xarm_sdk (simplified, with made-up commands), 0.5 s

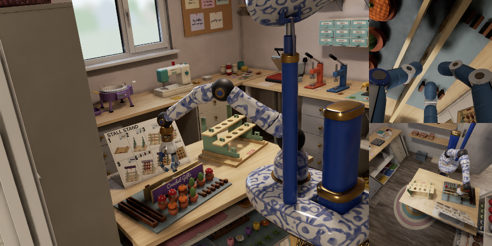R 524 314 907, 0 0 -100, 99 16 0, 25, tips 0 -21 147, 18 10 146, -18 10 146. Base. Camera -789 1047 1661, 79 -51 -33, -57 -82 -10
arm.set_servo_cartesian([524.4, 313.8, 907.0, 179.9, 0.0, 99.0])
arm.set_gripper_position(152)
arm.move_thumb(0.0, -21.2, 146.8)
arm.move_index(17.9, 9.9, 146.2)
arm.move_middle(-17.6, 10.4, 146.2)
base.move(0.0, 0.0, 0.0)

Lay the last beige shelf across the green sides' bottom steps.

arm.set_servo_cartesian([523.4, 313.9, 882.3, 179.8, -0.5, 98.9])
arm.set_gripper_position(99)
arm.move_thumb(0.0, -15.2, 146.9)
arm.move_index(13.8, 7.9, 146.8)
arm.move_middle(-14.1, 8.4, 146.8)
base.move(0.1, -0.1, 0.0)
